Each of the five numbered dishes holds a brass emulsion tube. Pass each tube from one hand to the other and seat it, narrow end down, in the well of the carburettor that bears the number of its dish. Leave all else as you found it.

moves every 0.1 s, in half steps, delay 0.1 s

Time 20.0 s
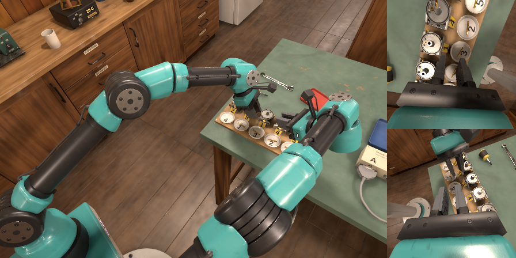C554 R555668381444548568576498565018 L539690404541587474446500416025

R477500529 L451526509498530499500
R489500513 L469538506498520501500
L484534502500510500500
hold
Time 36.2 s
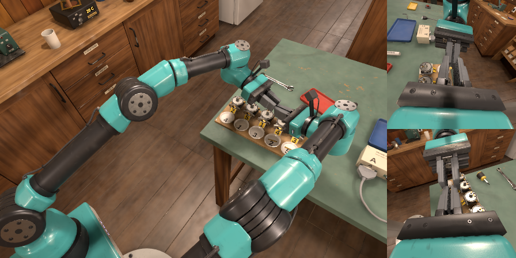C554 R555666387437522575576498564003 L553662389565520427425501434014

L504500493500500500486
hold
hold
L505502495
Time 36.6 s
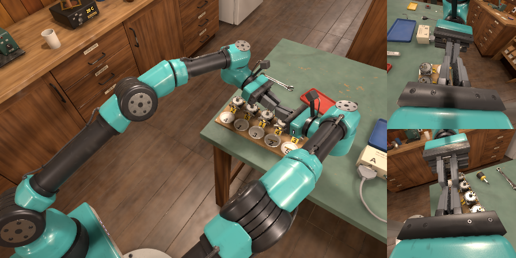C554 R555666387437521575576498564003 L553662388565520427425501434011

hold
hold
hold
hold
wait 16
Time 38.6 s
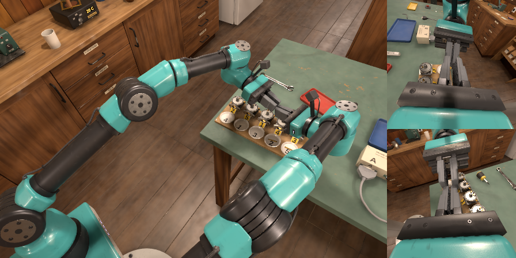C554 R555666387437522575577498564003 L553662388565520426425501434011

hold
hold
hold
hold
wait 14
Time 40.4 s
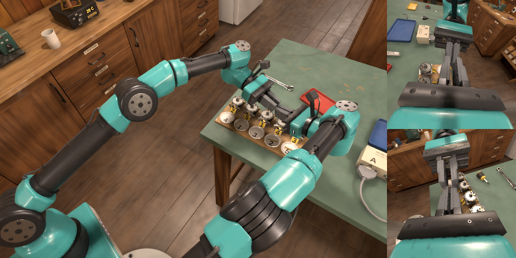C554 R555666387437521575577498564003 L553662388565520426425501434011

hold
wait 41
L505500495500500500510
L505500495500500500508
hold
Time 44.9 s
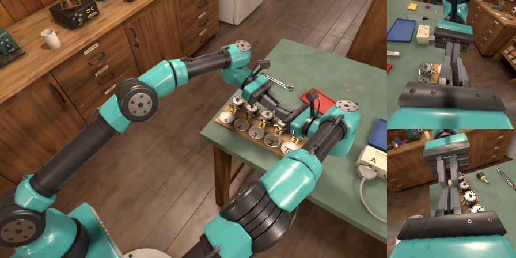C554 R555666387437521575576498565003 L553662389565520427425501434014

hold
L503502495
L495500503
L485498514502500501500
L480506520511500510500
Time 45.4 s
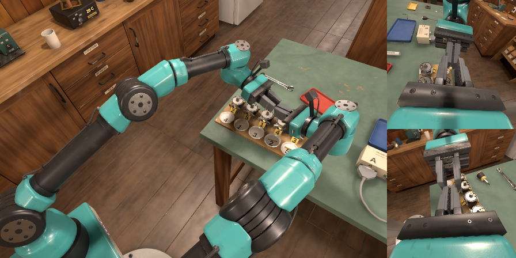C554 R554666388437521575576498564003 L552662389565521426425501434019

L484520519519500516500
L489530513522500519500
L494528508521500517500
L497516503513500511500
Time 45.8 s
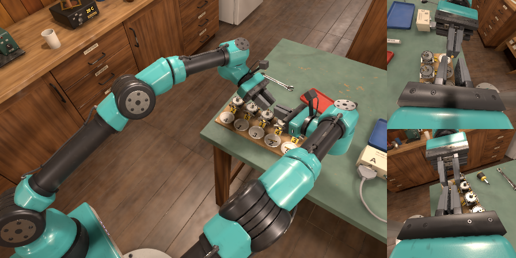C554 R554666388437522575576498564003 L549666393561537430425501434019

hold
L498502501501500502500
L500500500
hold
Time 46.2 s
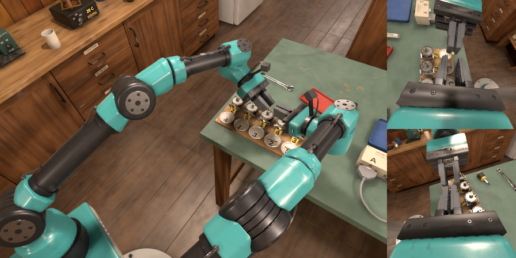C554 R554666388437522575576498564003 L549668393560542432425500434019

L502500499500500500496
L506506492
L511512485
L512512484
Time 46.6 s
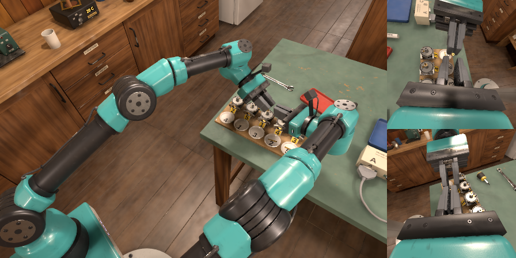C554 R554666388437522575576498564003 L550669392560542432425500434015

L510508489
L504504493
hold
hold
